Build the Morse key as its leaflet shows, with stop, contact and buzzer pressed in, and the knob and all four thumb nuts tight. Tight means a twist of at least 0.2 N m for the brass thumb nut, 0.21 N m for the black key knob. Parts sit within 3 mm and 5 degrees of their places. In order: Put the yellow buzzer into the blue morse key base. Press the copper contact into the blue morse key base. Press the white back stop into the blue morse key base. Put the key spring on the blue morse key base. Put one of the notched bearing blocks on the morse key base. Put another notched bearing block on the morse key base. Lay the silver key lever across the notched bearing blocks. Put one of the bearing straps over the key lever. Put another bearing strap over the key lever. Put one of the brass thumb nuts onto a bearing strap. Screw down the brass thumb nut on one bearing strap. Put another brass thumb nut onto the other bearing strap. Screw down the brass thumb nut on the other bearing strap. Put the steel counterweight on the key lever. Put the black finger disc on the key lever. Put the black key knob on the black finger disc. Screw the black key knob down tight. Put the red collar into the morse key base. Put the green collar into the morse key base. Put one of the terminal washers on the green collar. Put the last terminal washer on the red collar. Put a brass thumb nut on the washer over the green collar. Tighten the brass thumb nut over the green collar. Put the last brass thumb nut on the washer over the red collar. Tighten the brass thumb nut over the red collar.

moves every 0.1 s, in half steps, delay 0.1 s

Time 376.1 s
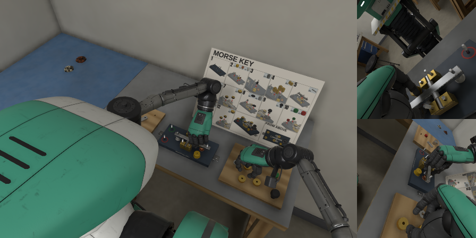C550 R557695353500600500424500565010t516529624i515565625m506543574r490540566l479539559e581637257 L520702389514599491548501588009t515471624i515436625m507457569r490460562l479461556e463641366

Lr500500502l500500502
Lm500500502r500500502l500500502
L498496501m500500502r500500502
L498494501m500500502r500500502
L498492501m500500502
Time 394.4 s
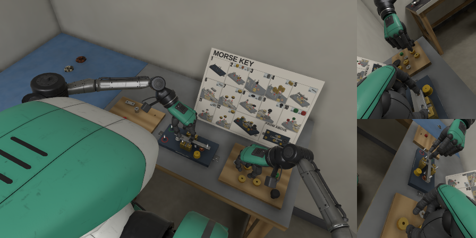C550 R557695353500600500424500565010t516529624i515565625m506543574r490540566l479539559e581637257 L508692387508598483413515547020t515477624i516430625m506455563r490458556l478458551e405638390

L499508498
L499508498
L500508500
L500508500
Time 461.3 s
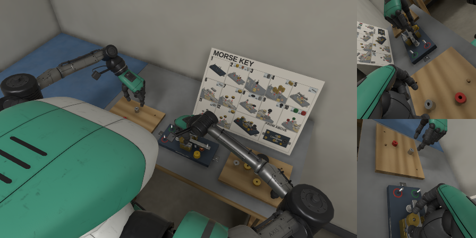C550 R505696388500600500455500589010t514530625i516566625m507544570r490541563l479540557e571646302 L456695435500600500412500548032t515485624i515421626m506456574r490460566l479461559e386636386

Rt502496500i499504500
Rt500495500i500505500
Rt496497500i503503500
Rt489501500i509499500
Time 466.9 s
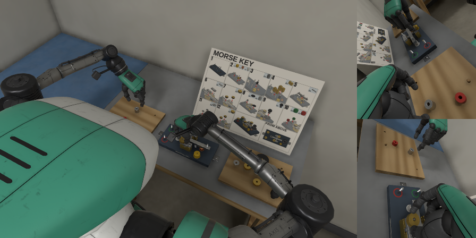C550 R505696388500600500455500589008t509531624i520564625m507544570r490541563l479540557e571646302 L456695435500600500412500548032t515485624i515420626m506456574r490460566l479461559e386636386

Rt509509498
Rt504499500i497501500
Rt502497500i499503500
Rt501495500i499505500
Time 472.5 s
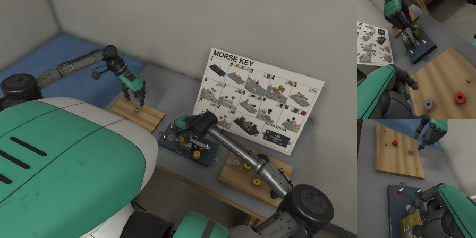C550 R505696388500600500455500589005t505533625i525562625m507544570r490541563l479540557e571646302 L456695435500600500412500548032t515485624i515420626m506456574r490460566l479461559e386636386

Rt511508497i494494497
Rt510509497i494493497
Rt509510497i495492497
Rt504500500i496501500
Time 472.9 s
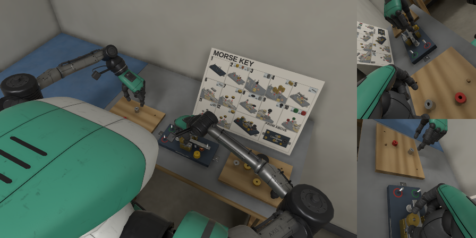C550 R505696388500600500455500589009t513530625i516565625m507544570r490541563l479540557e571646302 L456695435500600500412500548032t515485624i515421626m506456574r490460566l479461559e386636386

Rt502497500i499503500
Rt501495500i500505500
Rt499496500i502504500
Rt492499500i507501500
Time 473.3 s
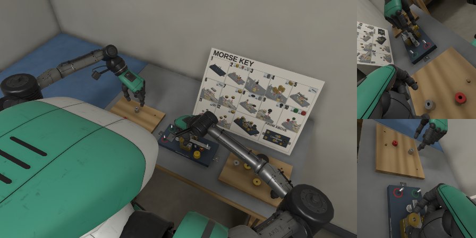C550 R505696388500600500455500589016t515526625i516570625m507544570r490541563l479540557e571646302 L456695435500600500412500548032t515485624i515421626m506456574r490460566l479461559e386636386

Rt486504500i512497500
Rt485507500i513493500
Rt491508500i508492500
Rt500509499i502492499
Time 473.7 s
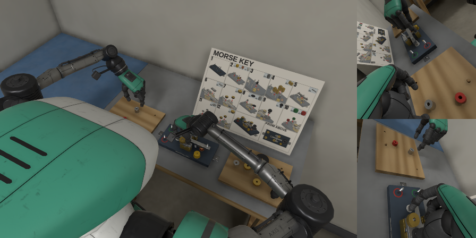C550 R505696388500600500455500589008t498531625i530564625m507544570r490541563l479540557e571646302 L456695435500600500412500548032t515485624i515420626m506456574r490460566l479461559e386636386

Rt506511499i496491498
Rt508510499i494490498
Rt509506500i496494499
Rt509506499i496495498
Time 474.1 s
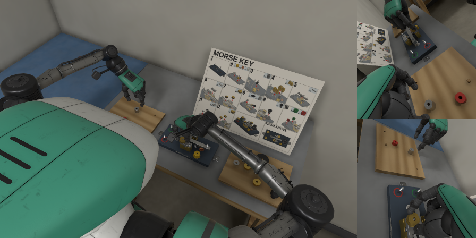C550 R505696388500600500455500589001t501535625i528559625m507544570r490541563l479540557e571646302 L456695435500600500412500548032t515485624i515420626m506456574r490460566l479461559e386636386

Rt510506499i496495498
Rt510506498i495495497
Rt511507498i494495498
Rt511507497i494495497
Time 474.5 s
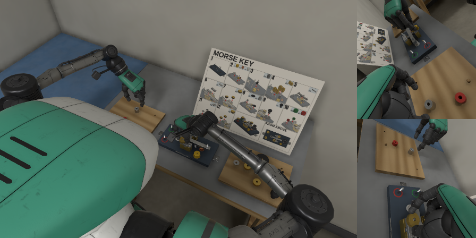C550 R505696388500600500455500589006t506532625i524562625m507544570r490541563l479540557e571646302 L456695435500600500412500548032t515485624i515420626m506456574r490460566l479461559e386636386

Rt511508497i494494497
Rt509509497i495492497
Rt508510497
Rt503499500i498502500
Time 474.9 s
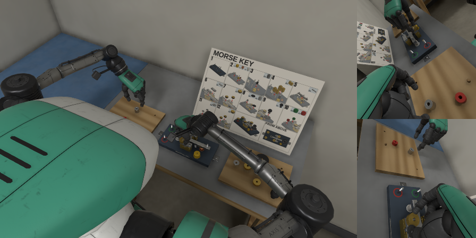C550 R505696388500600500455500589010t514530624i516565625m507544570r490541563l479540557e571646302 L456695435500600500412500548032t515485624i515421626m506456574r490460566l479461559e386636386

Rt501496500i499505500
Rt500495500i500505500
Rt495497500i505503500
Rt489501500i511498500
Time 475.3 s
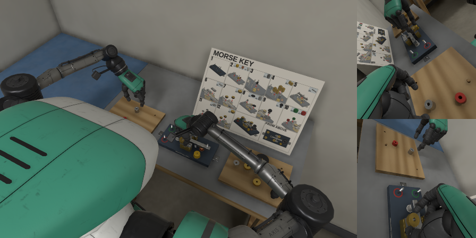C550 R505696388500600500455500589017t514525624i517570625m507544570r490541563l479540557e571646302 L456695435500600500412500548032t515485624i515421626m506456574r490460566l479461559e386636386

Rt485506500i514494500
Rt487508500i511493500
Rt496509500i504493500
Rt504510499i497491499
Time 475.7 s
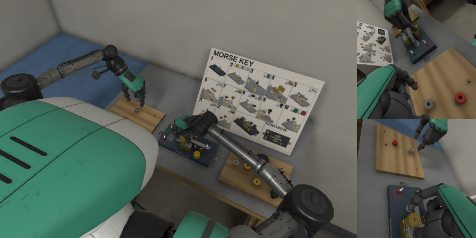C550 R505696388500600500455500589006t498533625i531563625m507544570r490541563l479540557e571646302 L456695435500600500412500548032t515485624i515421626m506456574r490460566l479461559e386636386

Rt508511499i494489498
Rt509507499i495493498
Rt509506499
Ri496495498
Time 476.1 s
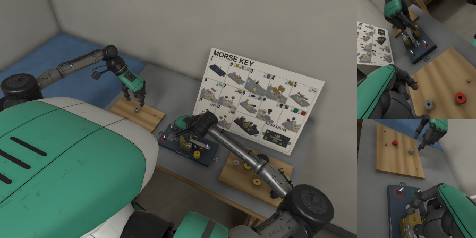C550 R505696388500600500455500589002t502535624i527560625m507544570r490541563l479540557e571646302 L456695435500600500412500548032t515485624i515420626m506456574r490460566l479461559e386636386

Rt509506499i495495498
Rt510506498i494495497
Rt511507498i494495498
Rt511508497i494494497
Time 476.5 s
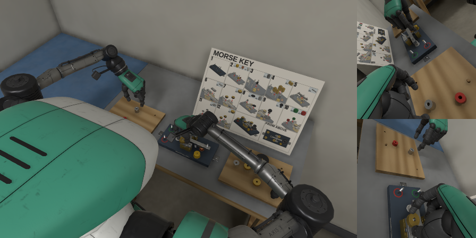C550 R505696388500600500455500589007t506531625i522563625m507544570r490541563l479540557e571646302 L456695435500600500412500548032t515485624i515421626m506456574r490460566l479461559e386636386

Rt511509497i495493497
Ri496492497
Rt504499500i497501500
Rt502497500i499504500
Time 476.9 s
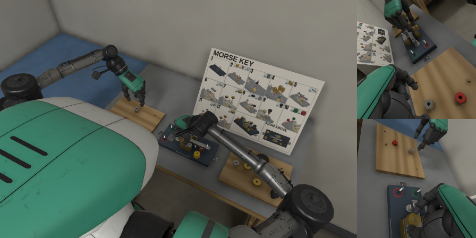C550 R505696388500600500455500589010t514530624i515566625m507544570r490541563l479540557e571646302 L456695435500600500412500548032t515485624i515421626m506456574r490460566l479461559e386636386

Rt502495500i500505500
Rt498497500i503503500
Rt491500500i508500500
Rt486504500i513496500
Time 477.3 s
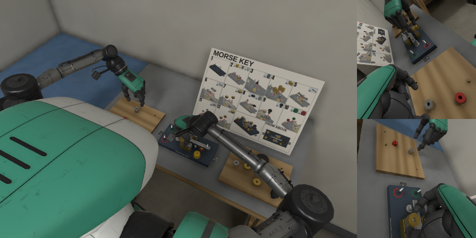C550 R505696388500600500455500589016t511526625i519570625m507544570r490541563l479540557e571646302 L456695435500600500412500548032t515485624i515421626m506456574r490460566l479461559e386636386

Rt486507500i513493500
Rt492508500i507493500
Rt501509499i500492499
Rt507511499i495490498
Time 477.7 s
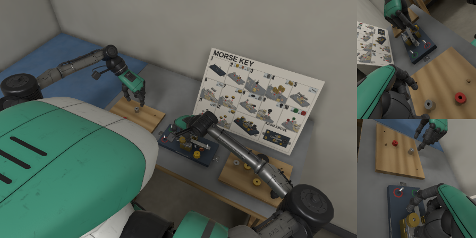C550 R505696388500600500455500589003t499534625i530562625m507544570r490541563l479540557e571646302 L456695435500600500412500548032t515485624i515421626m506456574r490460566l479461559e386636386

Rt508510499i494490498
Rt509506500i496494499
R500500500i496495498
Rt510505499i496495498
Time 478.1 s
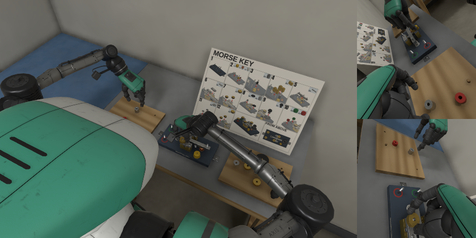C550 R505696388500600500455500589002t501535625i527560625m507544570r490541563l479540557e571646302 L456695435500600500412500548032t515485624i515421626m506456574r490460566l479461559e386636386

Rt511506498i495495497
Rt512506498i494495498
Rt512507497i493494497
Rt512508497i494493497
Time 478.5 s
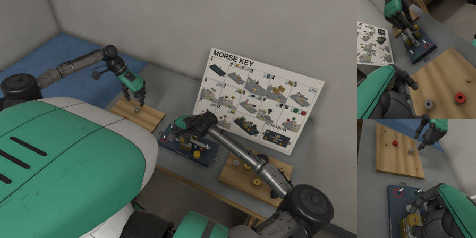C550 R505696388500600500455500589007t507531624i521564625m507544570r490541563l479540557e571646302 L456695435500600500412500548032t515485624i515420626m506456574r490460566l479461559e386636386

Ri495492497
Rt508510498
Rt504498500i497503500
Rt503495500i499505500
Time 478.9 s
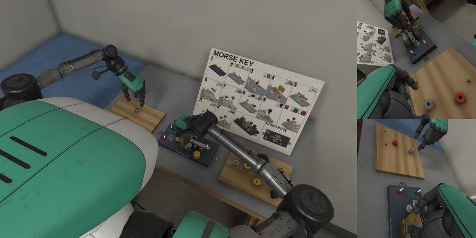C550 R505696388500600500455500589010t513530624i516566625m507544570r490541563l479540557e571646302 L456695435500600500412500548032t515485624i515421626m506456574r490460566l479461559e386636386

Rt501495500i500505500
Rt494498500i506502500
Rt488502500i512498500
Rt485507500i514494500
